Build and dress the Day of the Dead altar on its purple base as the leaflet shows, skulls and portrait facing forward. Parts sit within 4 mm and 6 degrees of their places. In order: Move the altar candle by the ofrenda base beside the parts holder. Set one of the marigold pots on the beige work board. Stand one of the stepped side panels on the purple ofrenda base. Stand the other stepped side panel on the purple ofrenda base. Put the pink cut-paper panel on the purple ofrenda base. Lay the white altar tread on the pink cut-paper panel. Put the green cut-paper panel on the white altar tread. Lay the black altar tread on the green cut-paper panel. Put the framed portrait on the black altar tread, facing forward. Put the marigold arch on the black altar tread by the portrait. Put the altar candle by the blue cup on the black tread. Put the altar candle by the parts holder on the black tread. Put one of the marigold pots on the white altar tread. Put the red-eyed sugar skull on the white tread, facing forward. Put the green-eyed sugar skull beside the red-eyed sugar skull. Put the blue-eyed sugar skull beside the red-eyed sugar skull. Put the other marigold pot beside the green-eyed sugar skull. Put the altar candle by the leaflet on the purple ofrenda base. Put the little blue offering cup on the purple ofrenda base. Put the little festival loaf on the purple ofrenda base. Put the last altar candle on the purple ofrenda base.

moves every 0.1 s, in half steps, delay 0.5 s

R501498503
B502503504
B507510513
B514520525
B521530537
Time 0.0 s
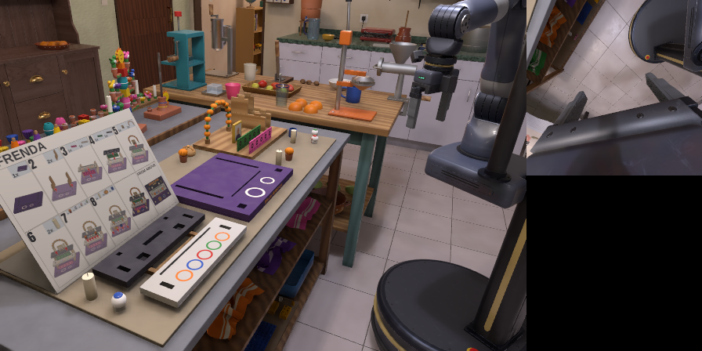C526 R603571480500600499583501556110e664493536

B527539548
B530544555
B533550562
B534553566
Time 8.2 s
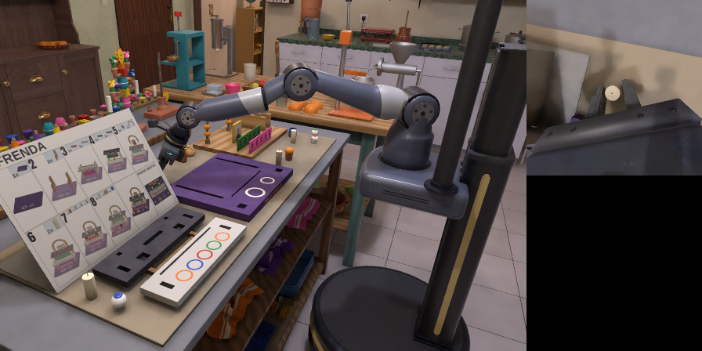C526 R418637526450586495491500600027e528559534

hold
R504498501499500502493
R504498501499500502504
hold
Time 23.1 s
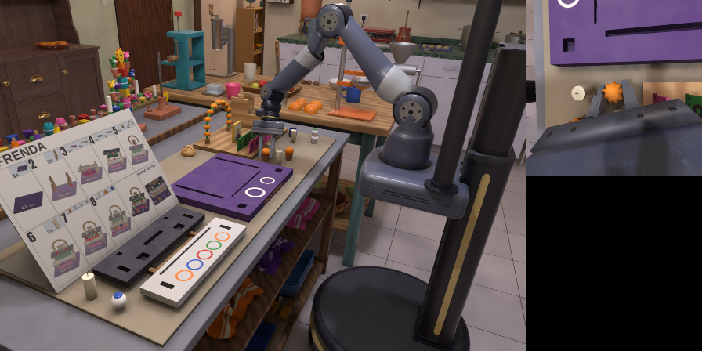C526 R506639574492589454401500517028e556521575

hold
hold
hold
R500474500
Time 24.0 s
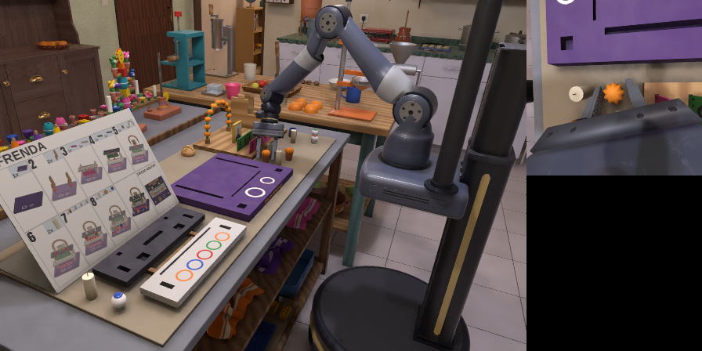C526 R506639575493589454401500517042e556520575

R487456540500532500500
R485456548500536500500
R485458552500536500500
R484460556500536500500
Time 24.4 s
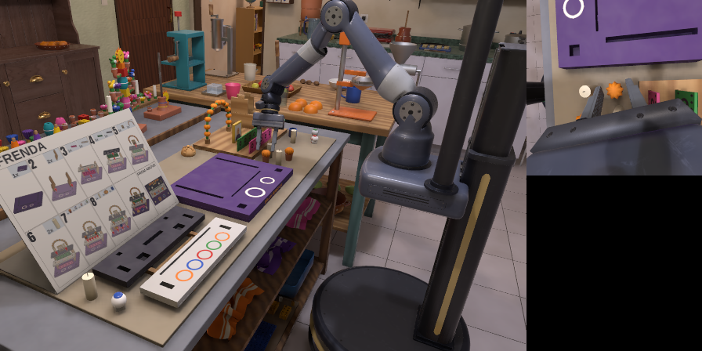C526 R505630577489589456403500523042e561514573

R482460560502536501500
R484464560503536499500
R482464566501536498500
R482466566500534500497
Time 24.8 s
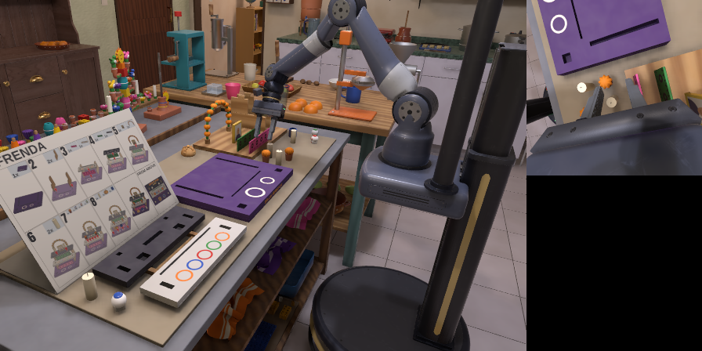C526 R501621586479589460412500547042e566511575

R482468568502536501500
R481470570502536501500
R480474572500536500500
R482476572501536498500
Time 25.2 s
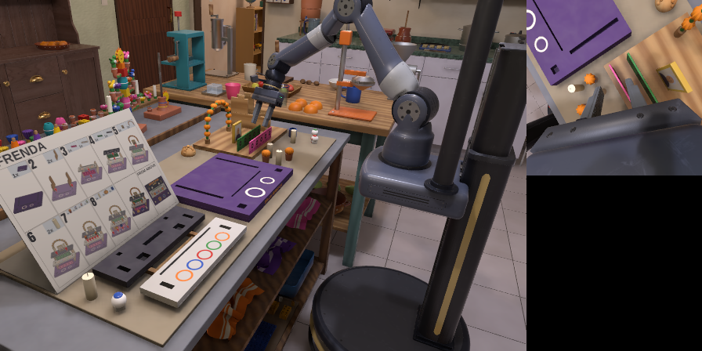C526 R497612599469589468428500570042e569509577

R482478572501536498500
R481480570502536501500
R482484568502536501497
R484484567500536500500
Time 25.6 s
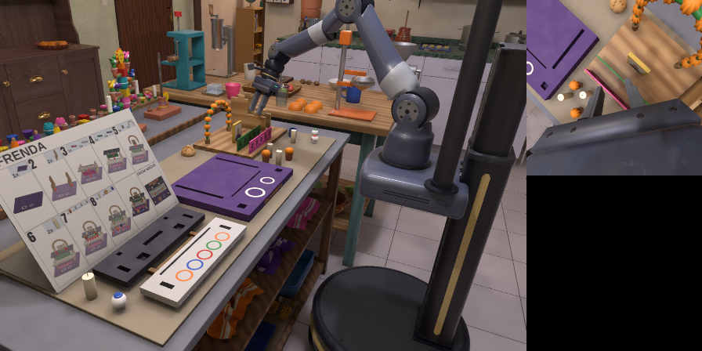C526 R493605615461589477449500586039e570511580

R485488565500536500500
R485490563503536499500
R487494559501536498500
R488496555500536500500
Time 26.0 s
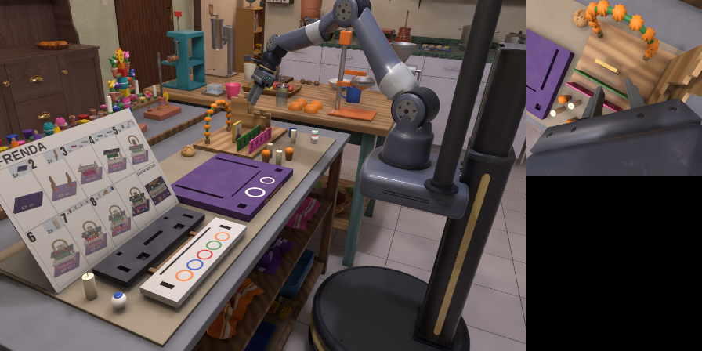C526 R488601630457590489475500597039e569514585

R489498553500536500500
R491498548500534500500
R493502538502532501500
R496502528502528501500
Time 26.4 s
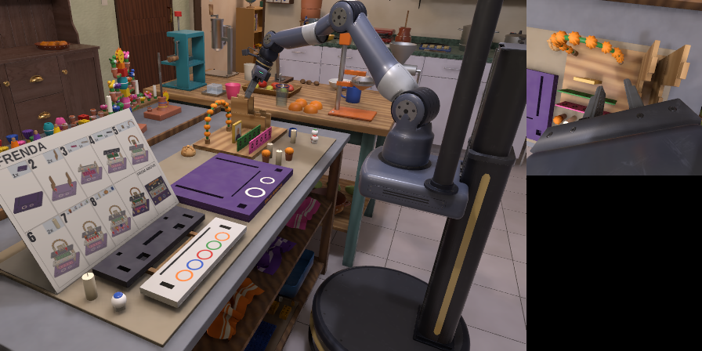C526 R484599645457590501502500600036e567520589

R498506518501520498500
R500506513500512500500
R500506506
R501506503
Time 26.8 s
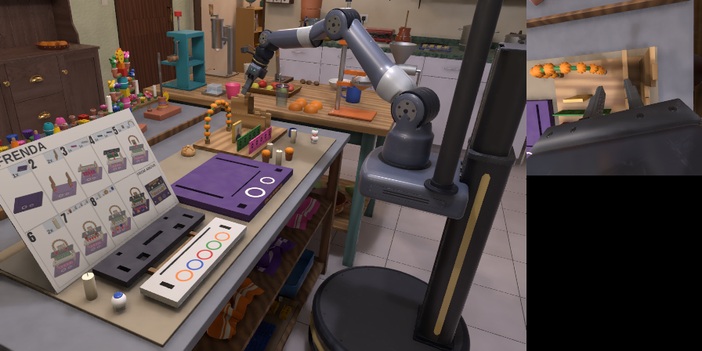C526 R482599656459590511528501596036e564525592

hold
hold
hold
hold
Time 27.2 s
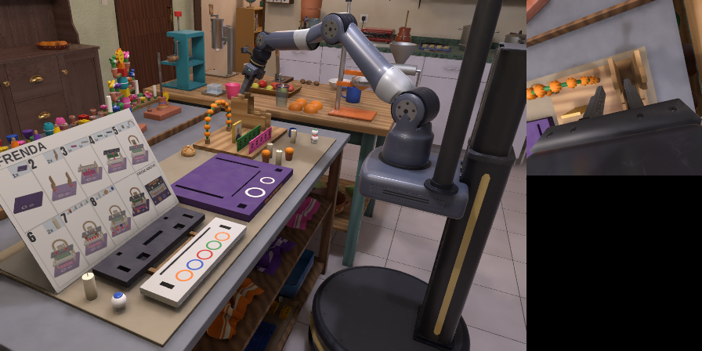C526 R481600660461590517541501591036e563528593

R503528499
R503558497501500498500
R503568497501502498500
R501554498
R503534499
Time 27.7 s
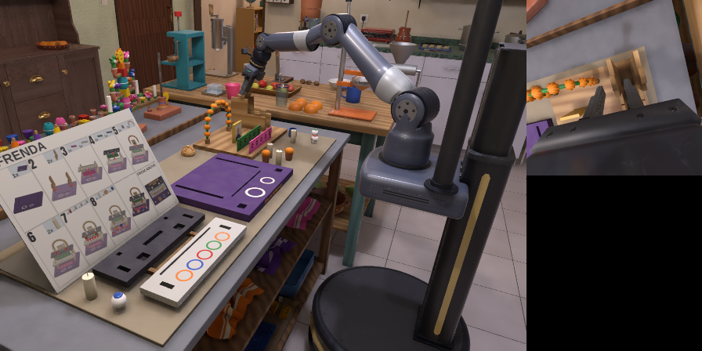C526 R481601660460590517541501591036e563528593

R501514498
hold
R503500499
R503498499500500500463
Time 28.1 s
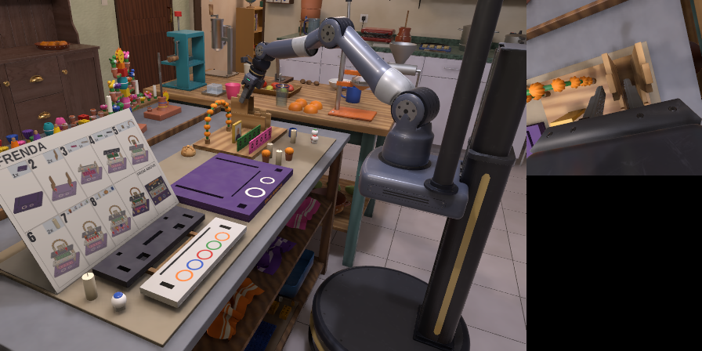C526 R481613660461591518542500591036e561532594

hold
hold
hold
hold
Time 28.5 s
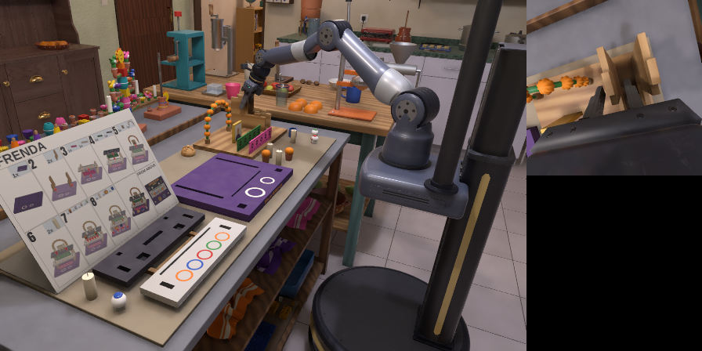C526 R481616660461590518542500591036e560533594

hold
hold
hold
hold
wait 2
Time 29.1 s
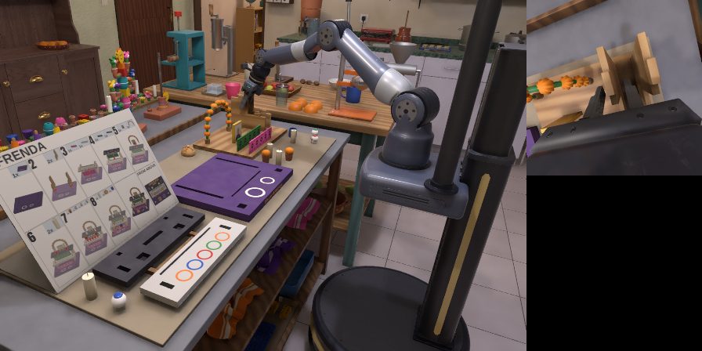C526 R481616660461591518542500591028e560533594

hold
R503476499
R503452497
R507430481
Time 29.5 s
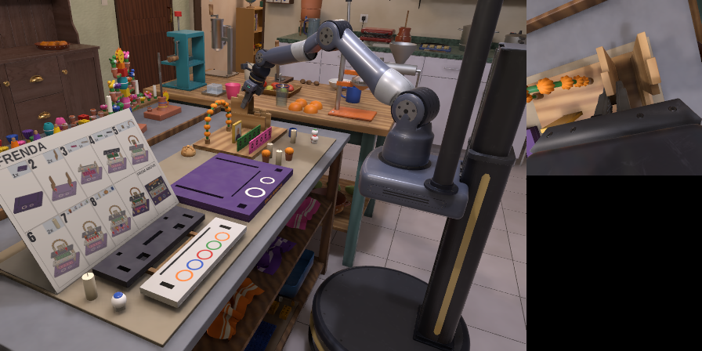C526 R481616660461591518542500591010e560533594

R513422464499500502500
R519424441
R525436422497500501500
R527450410
R529460404497500501500
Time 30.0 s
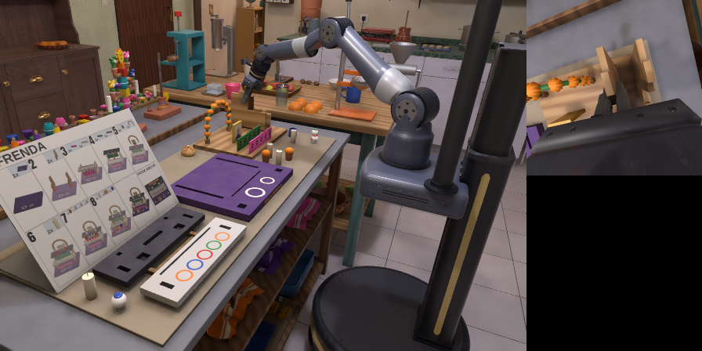C526 R481608658461590518542500591010e562528592

R526472401
R523478396497498503500
R522484395
R519488396497500501500
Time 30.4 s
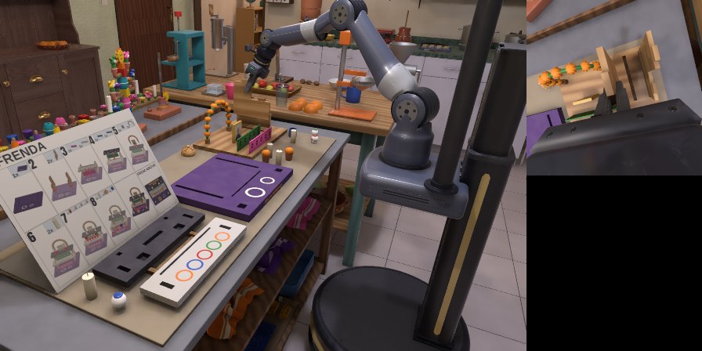C526 R486594643460590517542501591010e570511580

R514492397497500501500
R511494395497500501500
R505498393497500501500
R501502394497500501500
